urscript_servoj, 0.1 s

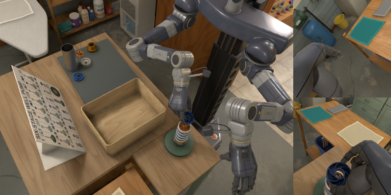R joints -1 81 -61 90 55 -81 69, 452 176 245, -15 39 -91, 94 35 0, 33, tips 15 13 124, 15 78 125, 6 45 63, -10 43 56, -22 42 51. L joints 52 101 -61 69 51 -109 63, 556 438 331, -1 0 -100, -50 -87 0, 96, tips 15 12 123, 21 -106 124, 4 -106 125, -13 -107 122, -28 -104 102. Torso joints 580. Base. Camera 965 438 1126, -42 -41 -81, -74 67 5
servoj([-0.0128, 1.4079, -1.0666, 1.5652, 0.9624, -1.4175, 1.1959]) # right
rq_move(167) # right
set_thumb([0.015, 0.013, 0.124]) # right
set_index([0.015, 0.078, 0.125]) # right
set_middle([0.006, 0.045, 0.063]) # right
set_ring([-0.010, 0.043, 0.056]) # right
set_little([-0.022, 0.042, 0.051]) # right
servoj([0.9032, 1.7562, -1.0596, 1.2109, 0.8944, -1.9077, 1.1071]) # left
rq_move(0) # left
set_thumb([0.015, 0.012, 0.123]) # left
set_index([0.021, -0.106, 0.124]) # left
set_middle([0.004, -0.106, 0.125]) # left
set_ring([-0.013, -0.107, 0.122]) # left
set_little([-0.028, -0.104, 0.102]) # left
set_torso([0.580])
set_base([0.000, 0.000, 0.0000])

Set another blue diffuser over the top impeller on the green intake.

servoj([-0.0241, 1.4027, -1.0713, 1.5518, 0.9499, -1.4062, 1.1972]) # right
rq_move(207) # right
set_thumb([0.016, 0.026, 0.123]) # right
set_index([0.016, 0.066, 0.124]) # right
set_ring([-0.010, 0.043, 0.055]) # right
set_little([-0.021, 0.041, 0.051]) # right
